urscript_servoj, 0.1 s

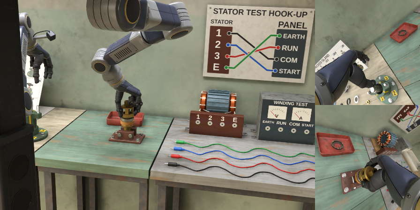R joints 4 80 -119 82 48 -78 125, 496 -26 106, 0 1 -100, 88 -48 -1, 39, tips 15 19 124, 23 73 126, 6 73 126, -10 43 56, -22 42 51. L joints -44 13 66 129 -4 -97 -15, 397 285 223, 0 0 -100, -97 -23 0, 68, tips 15 -5 124, 24 -88 126, 6 -88 125, -10 -40 66, -22 -39 60. Torso joints 686. Base. Camera -718 -680 548, 88 39 -28, 41 -91 3
servoj([0.0691, 1.3929, -2.0816, 1.4384, 0.8340, -1.3574, 2.1796]) # right
rq_move(150) # right
set_thumb([0.015, 0.019, 0.124]) # right
set_index([0.023, 0.073, 0.126]) # right
set_middle([0.006, 0.073, 0.126]) # right
set_ring([-0.010, 0.043, 0.056]) # right
set_little([-0.022, 0.042, 0.051]) # right
servoj([-0.7625, 0.2328, 1.1575, 2.2462, -0.0768, -1.7008, -0.2618]) # left
rq_move(75) # left
set_thumb([0.015, -0.005, 0.124]) # left
set_index([0.024, -0.088, 0.126]) # left
set_middle([0.006, -0.088, 0.125]) # left
set_ring([-0.010, -0.040, 0.066]) # left
set_little([-0.022, -0.039, 0.060]) # left
set_torso([0.686])
set_base([0.000, 0.000, 0.0000])

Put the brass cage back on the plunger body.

servoj([-0.0572, 1.3226, -1.9587, 1.2098, 0.9965, -1.5892, 2.4047]) # right
rq_move(189) # right
set_thumb([0.018, 0.053, 0.113]) # right
set_index([0.021, 0.055, 0.120]) # right
set_middle([0.006, 0.057, 0.120]) # right
set_ring([-0.011, 0.042, 0.056]) # right
servoj([-0.7686, 0.2243, 1.1614, 2.2448, -0.0713, -1.6951, -0.2550]) # left
set_index([0.024, -0.089, 0.125]) # left
set_little([-0.021, -0.039, 0.060]) # left
set_torso([0.687])
